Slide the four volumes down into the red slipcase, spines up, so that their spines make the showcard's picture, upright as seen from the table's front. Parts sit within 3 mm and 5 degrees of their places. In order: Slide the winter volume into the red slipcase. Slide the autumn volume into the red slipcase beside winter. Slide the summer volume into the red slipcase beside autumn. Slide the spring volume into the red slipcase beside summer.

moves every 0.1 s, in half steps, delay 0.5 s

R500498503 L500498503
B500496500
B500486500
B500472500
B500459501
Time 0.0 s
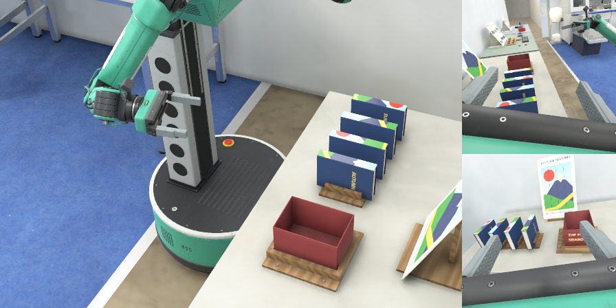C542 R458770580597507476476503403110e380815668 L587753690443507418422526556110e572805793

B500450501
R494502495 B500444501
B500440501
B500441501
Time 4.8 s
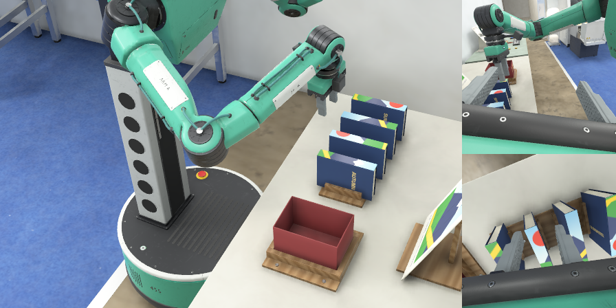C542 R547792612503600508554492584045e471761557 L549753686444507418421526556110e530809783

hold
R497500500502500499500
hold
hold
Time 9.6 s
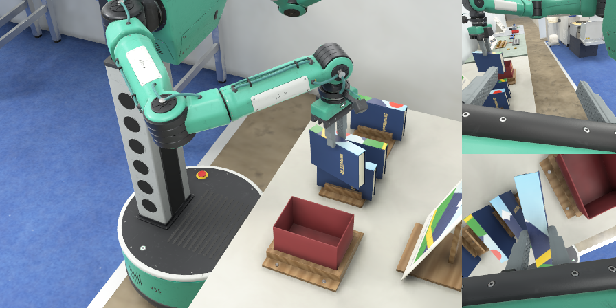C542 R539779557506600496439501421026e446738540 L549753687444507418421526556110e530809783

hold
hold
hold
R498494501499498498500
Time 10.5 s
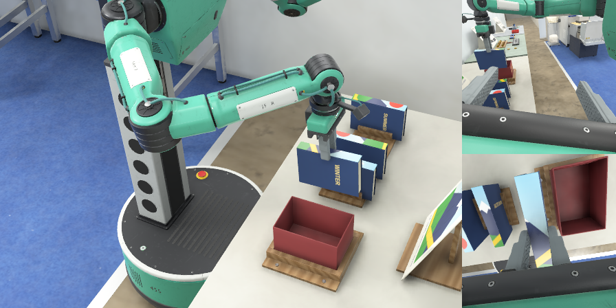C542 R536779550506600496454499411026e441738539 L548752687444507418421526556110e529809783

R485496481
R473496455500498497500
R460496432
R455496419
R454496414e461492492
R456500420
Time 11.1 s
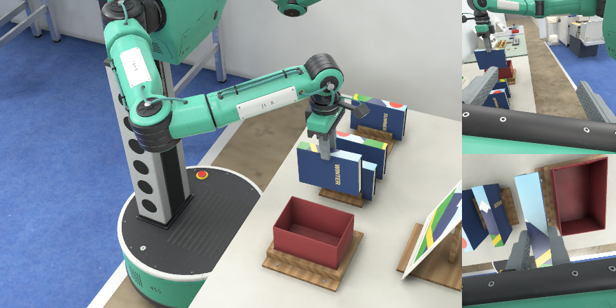C542 R535779550506600496454499411026e440738538 L549753687444507418421526556110e529809783

R465510438
R477524460
R488524481
R495520496
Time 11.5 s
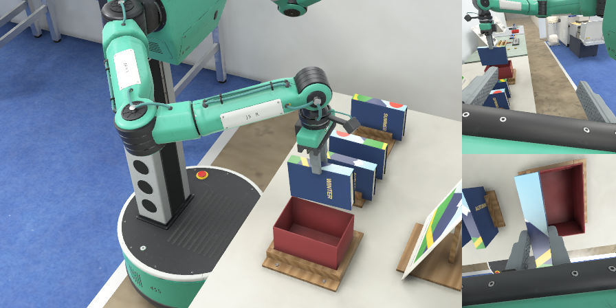C542 R527779534507600497455500411026e430738536 L548752687444507418422526556110e529809783

R494512505
R490508507
R496514505500500503500
R503526500502500506500
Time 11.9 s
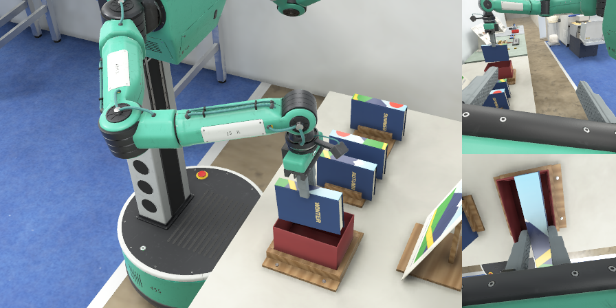C542 R521783522507600497454500411026e425740535 L548752687444507418421526556110e529809783

R505546494505500509500
R504562492505500509500
R501572492502500506500
R497570492501500502500e511524504
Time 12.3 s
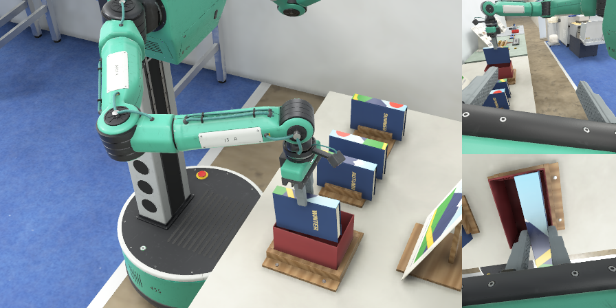C542 R519787522507600496454500411026e424741535 L548752687444507418422526556110e529809783

R494554495e507514502
R496530498500500500500
R497512500
hold
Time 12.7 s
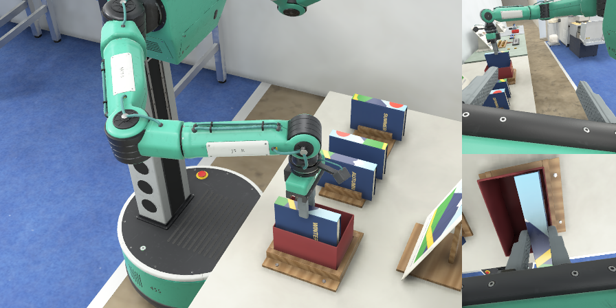C542 R521799520501600499455500411026e428746536 L549753687444507418421526556110e529809783

hold
hold
R498500501498500501510
hold
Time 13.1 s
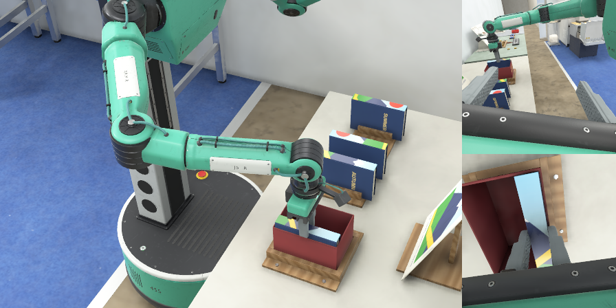C542 R520810519500600500455501411026e429748537 L548752687444507418422526556110e529809783

hold
hold
R497484502
R497458502
R504434515499500496508
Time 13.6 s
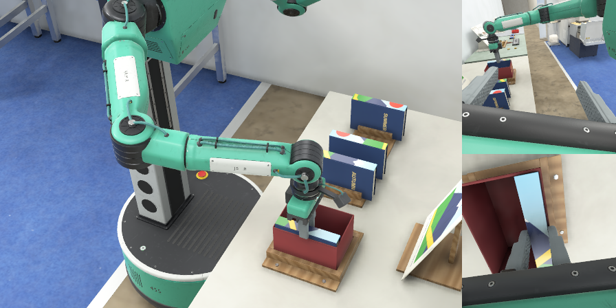C542 R520810519501600500455500411035e429748537 L548752687444507418421526556110e529809783

R515420539494500489500
R526426566490500480500
R536452593486500473500
R542478607485500471500e497500500
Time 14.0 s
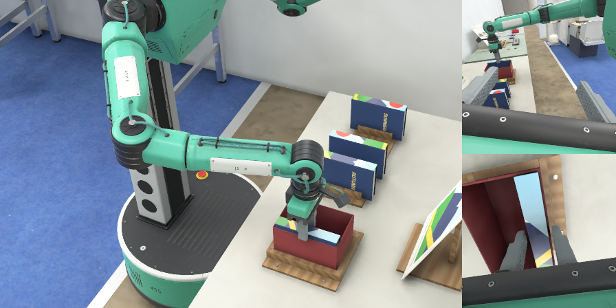C542 R520808519500600500455500411036e428747536 L549752687444507418421526556110e529809783

R543490611485500471500e508502501
R544492613484500469500
R544492613486500468500
R544490613487500470500
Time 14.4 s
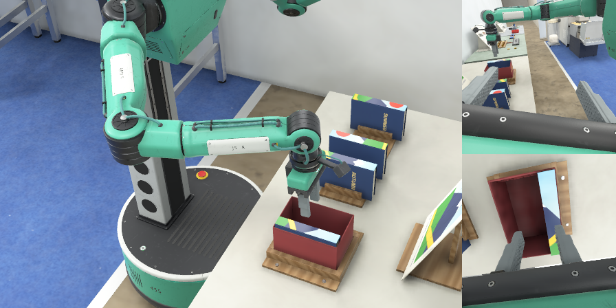C542 R525793529511599494454500411044e425744536 L548752687444507418422526556110e529809783

R543492611486500473500
R537492597489500479500
R525494574495500486500
R513496546498500494500
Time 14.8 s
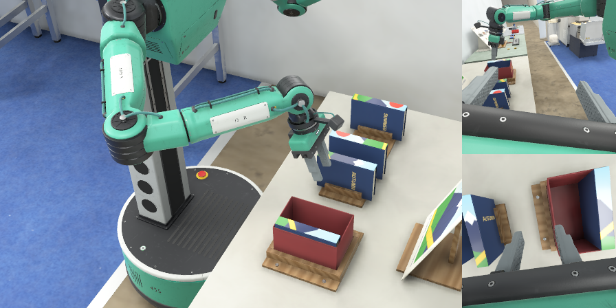C542 R534791554533592482454499411044e428745536 L549752687444507418422526556110e529809783

R503498520
hold
hold
hold
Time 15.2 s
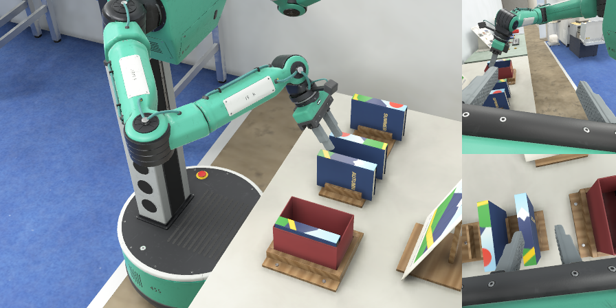C542 R543789576550583474454500411044e440749539 L549753687444507418422526556110e529809783

hold
hold
R500500500
hold
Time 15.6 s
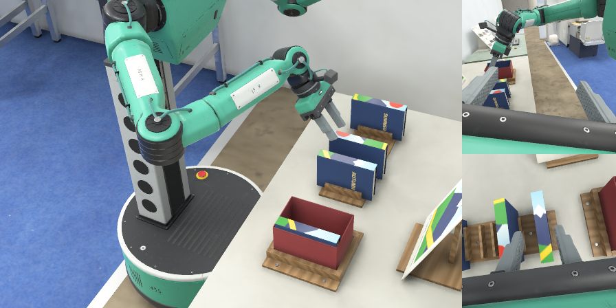C542 R545789580551582473454500411044e442750540 L548752687444507418422526556110e529809783

hold
R497498500
hold
R497500500
R503518498
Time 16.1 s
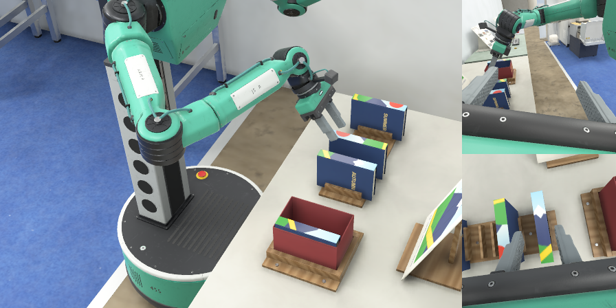C542 R545789580551582474454500411044e442750540 L549753687444507418421526556110e529809783

R511538494
R517556489
R519564488
R515558491
R512544493
R509532495
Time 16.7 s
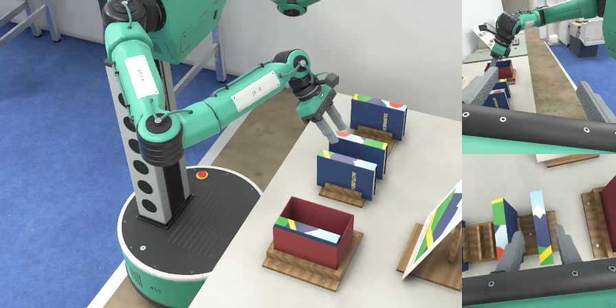C542 R546793579551582474454500411044e442752540 L548752687444507418421526556110e529809783

R506524498
R503512498
R499502498
hold
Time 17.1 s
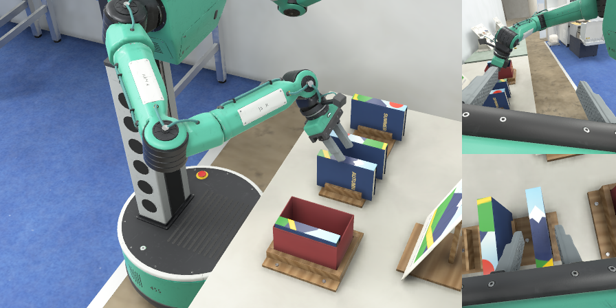C542 R550806577551582474454500411044e444757542 L549752687444507418421526556110e529809783

R498498501500498500460
R498498501500498500460
R498498501500500500460
hold
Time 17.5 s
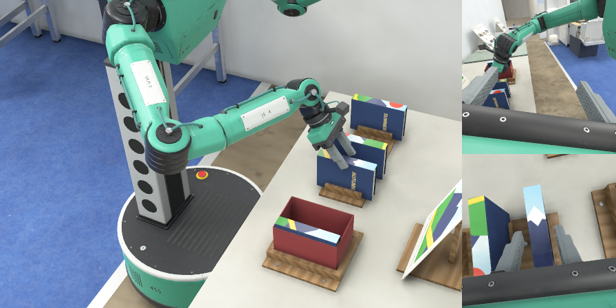C542 R551810576551582474454500411044e444759542 L549753687444507418421526556110e529809783

R497494500
R497478500
R498454501
R497430500e505462494
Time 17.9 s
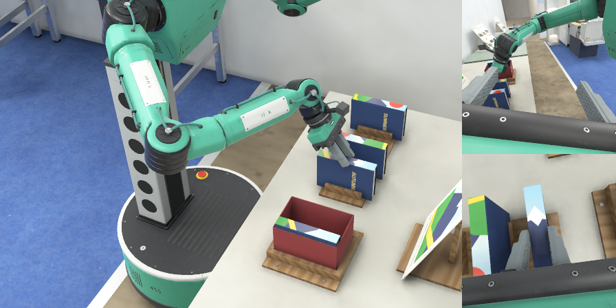C542 R551810576551582474455500411025e444759542 L549753687444507418421526556110e529809783

R494414495
R487406480
R479410463
R469424440501500502500
R460442422502500503500
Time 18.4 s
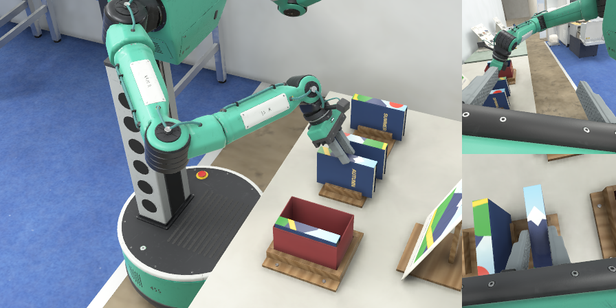C542 R551804576551582474455500411025e444754541 L549752687444507418421526556110e529809783

R456462413502500503500
R452476408502500503500
R451488407
R452494408500502503500
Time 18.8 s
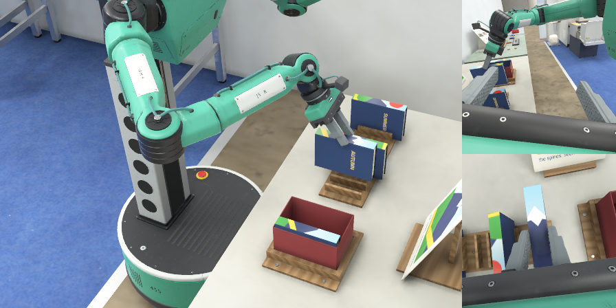C542 R548785570550582474455500411025e438745538 L549753687444507418421526556110e529809783

R452496408501502504500
R454496411501500504500
R461496427
R471496446
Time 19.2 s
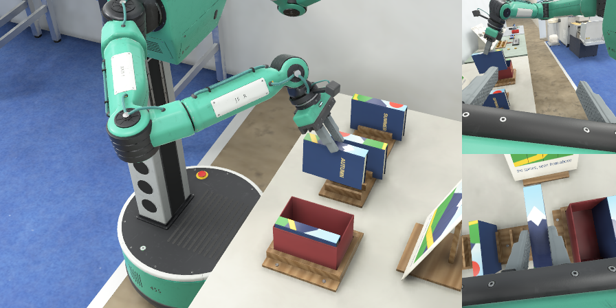C542 R539778550548585476455500411025e422742535 L548752687444507418421526556110e529809783

R484496472e490492500
hold
R498494504500500500500
hold
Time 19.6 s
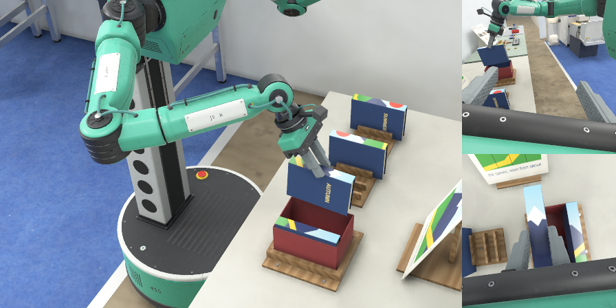C542 R529778530545586477455500411025e411741535 L548752687444507418421526556110e529809783

R500498503
R500512503
R499524506
R498526507
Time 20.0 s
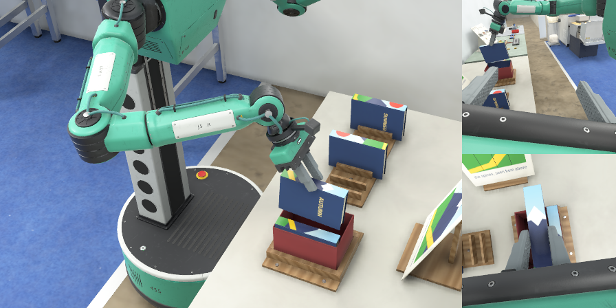C542 R526778525545586477454500411025e409740535 L548752687444507418421526556110e529809783

R498520504
R503514500
R506508498
R501514502500500497500
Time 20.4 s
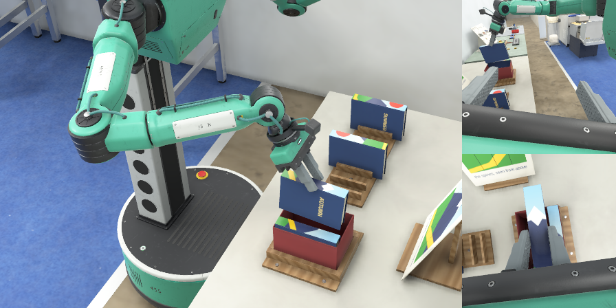C542 R526780525545586477454500411025e409741535 L548752687444507418421526556110e529809783

R495526504498500494500
R488544504495502491500
R487558503494500489500
R489562499
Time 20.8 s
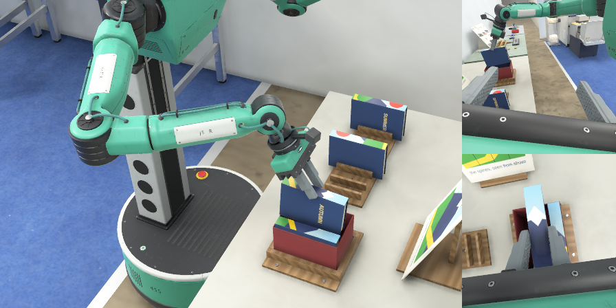C542 R527785525545586477455500411025e409743535 L548752687444507418422526556110e529809783

R492558499499500498500
R494544499
R497526500
R496512501
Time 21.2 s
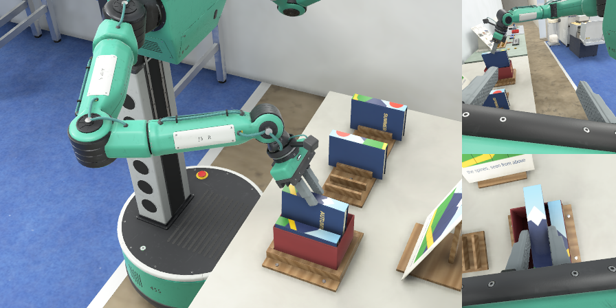C542 R526793525549583475454500411025e405746536 L548752687444507418422526556110e529809783

hold
hold
R498496501
R498498501500500500510
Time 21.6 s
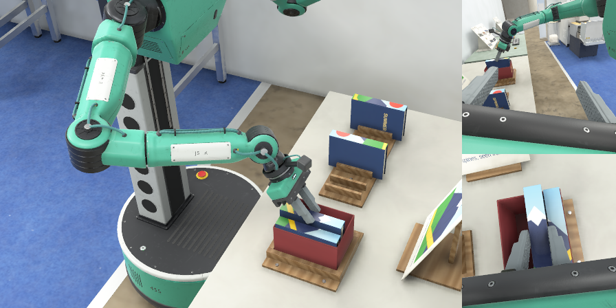C542 R525805524551582474454500411025e404749536 L549753687444507418421526556110e529809783

hold
hold
hold
R500494503
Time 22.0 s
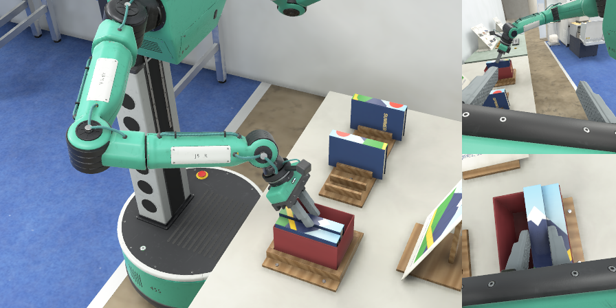C542 R525806524551582474454500411025e404749536 L548752687444507418421526556110e529809783

R500472503
R502448509499500498509
R513432533
R526430566e535486496
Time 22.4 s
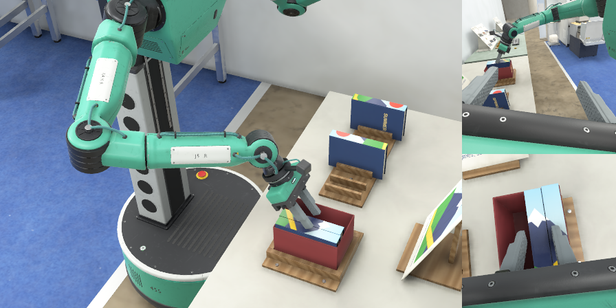C542 R525806524551582474454500411035e404749536 L548752687444507418421526556110e529809783

R539450593e558492496
R547476607e572502498
R548492612501500502500
R547494613
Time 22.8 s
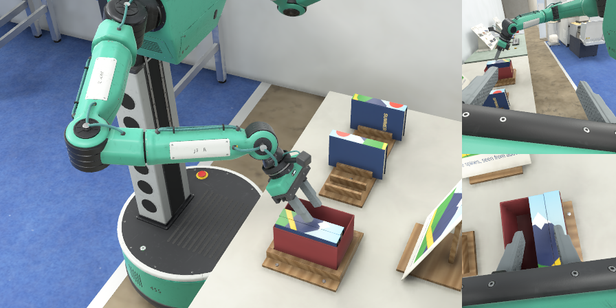C542 R526797527551582474454500411044e405747536 L548752687444507418422526556110e529809783

R547496613
R547496613
R547496613
R547496613
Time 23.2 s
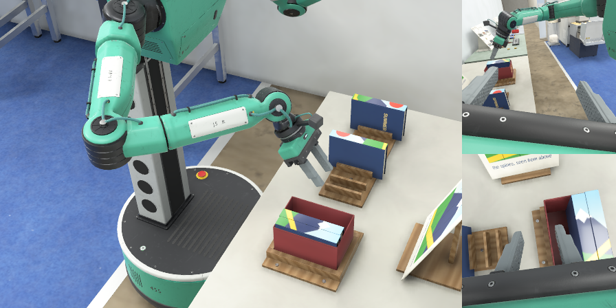C542 R536790549551582474454500411044e419747535 L549753687444507418421526556110e530809783

R547496613
R548498615
R547496613
R547496613
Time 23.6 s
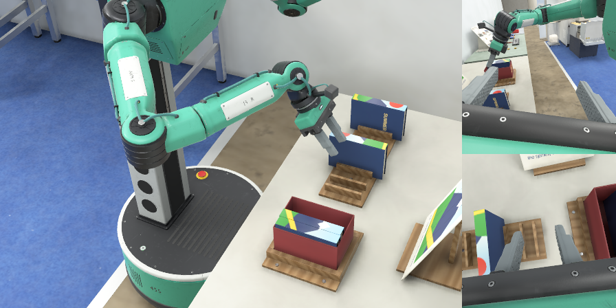C542 R546790574551582474454500411044e439750539 L548752687444507418422526556110e530809783

R546496611
R547496613
R546496611
R542496604
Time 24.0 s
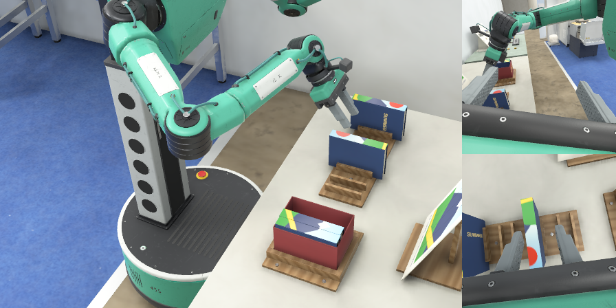C542 R557790599551582474454500411044e462752549 L549753687444507418422526556110e530809783

R533496586
R522496561
R510496530
hold
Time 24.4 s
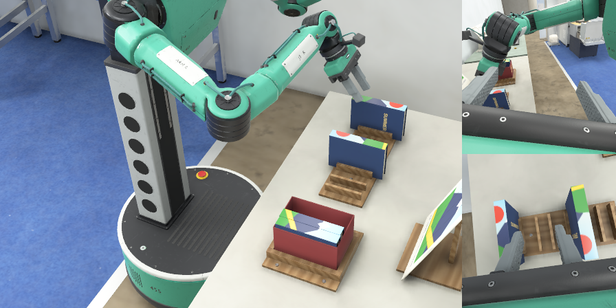C542 R568789623551582474454500411044e483753565 L549753687444507418422526556110e530809783

hold
hold
hold
hold
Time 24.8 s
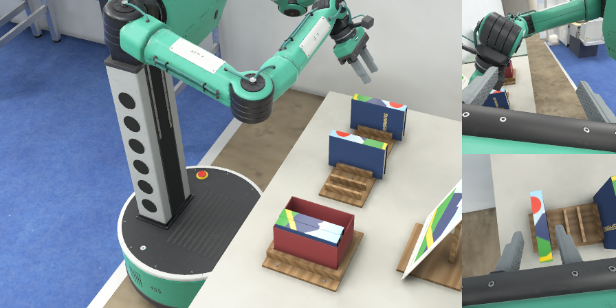C542 R574789637551582474454500411044e493753576 L549753687444507418421526556110e530809783

R504520495
R510542490
R515558486
R519562485499500498500
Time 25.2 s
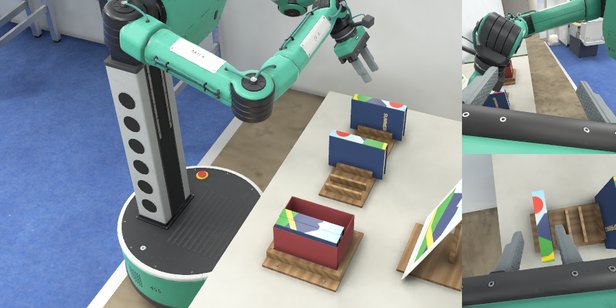C542 R574789637551582474454500411044e493753576 L549753687444507418421526556110e529809783

R517558487
R513544490
R508534494
R505524494500500500460
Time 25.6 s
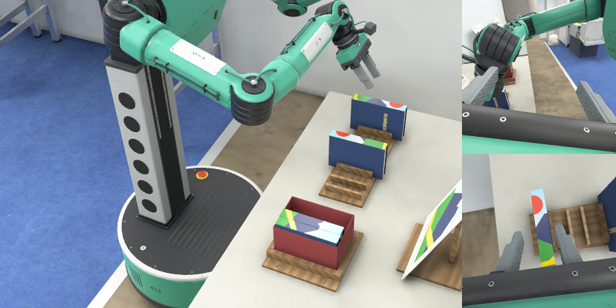C542 R577797636551582474454500411044e492757576 L549753687444507418421526556110e530809783

R500512497500500500460
R499502498500500500466
R497500500
R497496500
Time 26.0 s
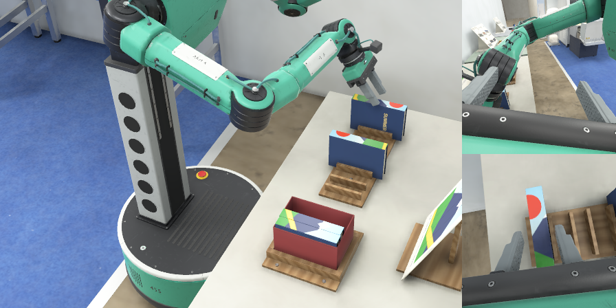C542 R580808633551582473454500411044e491762578 L549753687444507418421526556110e530809783

R497480500
R497458500
R496430498
R492410493
R484400477
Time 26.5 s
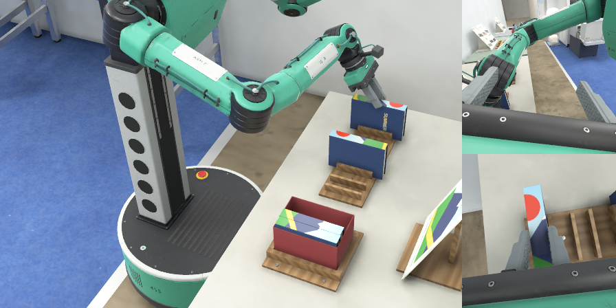C542 R581809633551582473454500411025e491762578 L549753687444507418421526556110e529809783

R475402454
R462420428
R453442410501500502500
R447466399e428480427
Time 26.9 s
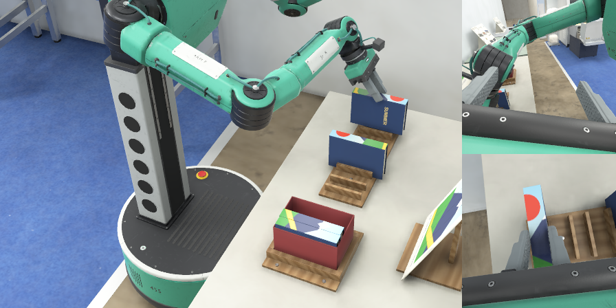C542 R581799633551582474454499411025e492756576 L549753687444507418421526556110e530809783

R445480396501500502500
R444490394501500502500
R445496396
R445498396501500502500
